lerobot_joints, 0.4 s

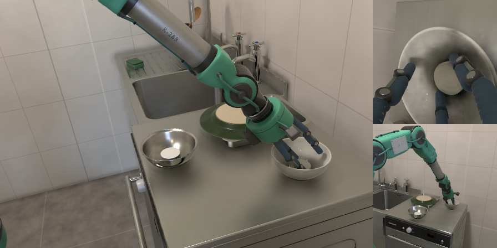R joints 23 36 27 74 2 7 -152, 945 -378 972, 56 -23 -80, -70 -65 -31, 64. Torso joints 182. Camera 368 -889 1519, 37 79 -49, 88 -47 -9
{"j1.pos": 22.5, "j2.pos": 35.5, "j3.pos": 26.9, "j4.pos": 73.6, "j5.pos": 2.0, "j6.pos": 6.6, "j7.pos": -152.0, "grip.pos": 50, "t1.pos": 181.9}

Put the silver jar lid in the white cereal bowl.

{"j1.pos": 22.6, "j2.pos": 35.6, "j3.pos": 27.1, "j4.pos": 73.7, "j5.pos": 2.1, "j6.pos": 6.4, "j7.pos": -152.1, "grip.pos": 49, "t1.pos": 181.9}
